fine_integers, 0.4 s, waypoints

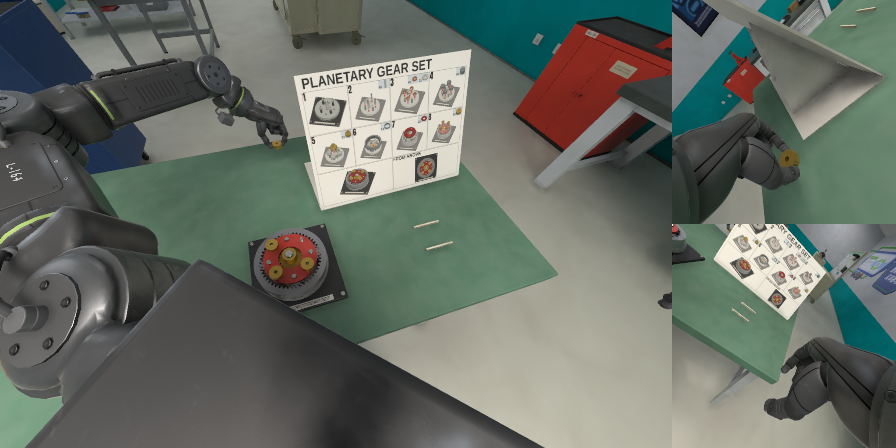R 352 -340 182, 1 0 -100, 82 58 1, 25, tips 12 13 105, 12 66 106, 5 36 62, -9 33 55, -18 33 50. L 508 412 85, 1 0 -100, -74 67 0, 11, tips 13 -24 104, 13 -57 105, 5 -38 52, -9 -36 47, -18 -35 43. Base. Head 27 57. Camera 115 32 481, 49 24 -84, 45 -89 0
35155,-33956,18204,14436,27836,53,2503,1247,1337,10460,1241,6582,10571,505,3619,6206,-866,3349,5526,-1813,3287,5016,50813,41226,8476,-12707,28645,-27,1065,1296,-2413,10445,1338,-5669,10512,523,-3805,5231,-881,-3553,4706,-1825,-3491,4255,0,0,0,4636,9933

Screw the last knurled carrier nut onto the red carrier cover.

35144,-33970,18210,14430,27814,48,2513,1259,1341,10460,1237,6592,10572,476,3681,6171,-872,3349,5525,-1790,3288,5028,42133,39105,11860,-13298,28481,-46,0,1418,-3814,10050,1502,-4292,10112,525,-3808,5224,-900,-3570,4688,-1787,-3492,4246,-3,-4,-1,4635,9933
